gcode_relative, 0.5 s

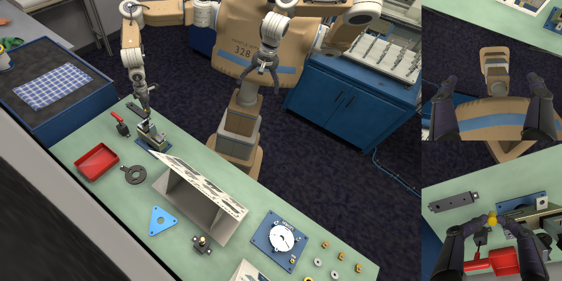R 338 -460 136, 0 -1 -100, 61 79 0, 11, tips 0 -13 145, 0 14 146. L 281 38 416, 0 0 -100, 0 -100 0, 126, tips 0 75 146, 0 -74 147. Base. Camera 989 41 1004, -56 -13 -82, -31 95 6

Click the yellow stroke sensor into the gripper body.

T1 G91 G1 X54.2 Y93.9 Z-1.0 A0.1 B0.2 C14.7 S0.0
T2 G91 G1 X-0.1 Y0.0 Z0.0
